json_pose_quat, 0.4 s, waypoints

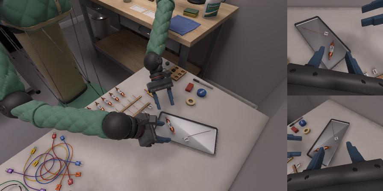R 945 -109 152, 49 62 -62, 79 -62 0, 60. L 869 27 116, 66 -42 -63, -54 -84 -1, 57. Camera 1058 -369 717, -39 49 -78, 79 61 -2
{"right": {"position": [0.945, -0.109, 0.152], "rotation": [0.190, -0.808, -0.395, -0.394], "gripper": 0.060}, "left": {"position": [0.869, 0.027, 0.116], "rotation": [0.118, 0.865, -0.256, 0.414], "gripper": 0.057}}

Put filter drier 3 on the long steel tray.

{"right": {"position": [0.945, -0.108, 0.152]}, "left": {"position": [0.828, 0.042, 0.153], "rotation": [0.121, 0.864, -0.259, 0.414], "gripper": 0.080}}
